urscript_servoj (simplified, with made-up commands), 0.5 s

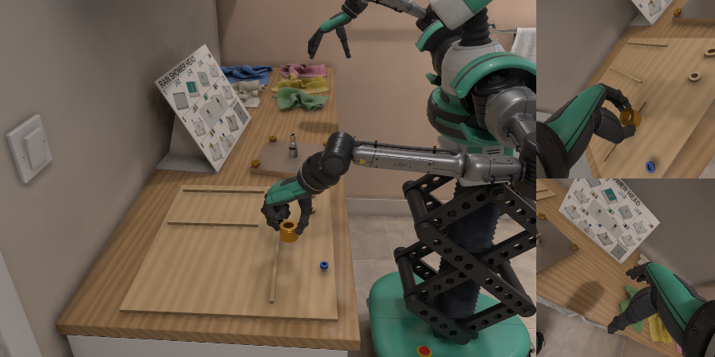R joints 75 99 -35 131 -88 80 -143, 400 -327 239, 0 0 -100, 100 0 0, 96, tips 15 -12 123, 21 106 124, 4 106 125, -13 107 122, -28 104 102. L joints 79 92 -70 104 100 -53 -15, 493 414 80, 0 -1 -100, -91 42 0, 30, tips 15 -24 124, 24 -69 125, 6 -70 125, -10 -41 56, -22 -41 52. Torso joints 211. Base. Camera 446 1185 625, 10 -87 -49, -100 -10 -3
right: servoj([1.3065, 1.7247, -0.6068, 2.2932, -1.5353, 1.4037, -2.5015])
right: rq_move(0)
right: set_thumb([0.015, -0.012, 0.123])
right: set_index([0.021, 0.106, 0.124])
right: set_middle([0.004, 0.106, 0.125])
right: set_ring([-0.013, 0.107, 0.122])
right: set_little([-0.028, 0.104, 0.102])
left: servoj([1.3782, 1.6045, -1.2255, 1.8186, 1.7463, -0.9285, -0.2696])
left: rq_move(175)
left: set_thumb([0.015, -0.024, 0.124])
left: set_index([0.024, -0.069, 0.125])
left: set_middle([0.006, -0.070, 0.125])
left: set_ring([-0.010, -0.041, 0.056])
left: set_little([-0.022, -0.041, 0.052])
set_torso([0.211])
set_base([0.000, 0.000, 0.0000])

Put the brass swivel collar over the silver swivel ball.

right: servoj([1.3046, 1.7271, -0.6105, 2.2942, -1.5364, 1.3988, -2.5018])
left: servoj([1.5818, 1.4683, -1.2213, 2.0763, 1.4041, -1.1513, 0.4188])
left: rq_move(213)
left: set_thumb([0.017, -0.042, 0.119])
left: set_index([0.023, -0.060, 0.123])
left: set_middle([0.006, -0.062, 0.123])
left: set_ring([-0.011, -0.043, 0.055])
left: set_little([-0.022, -0.042, 0.051])
set_torso([0.212])
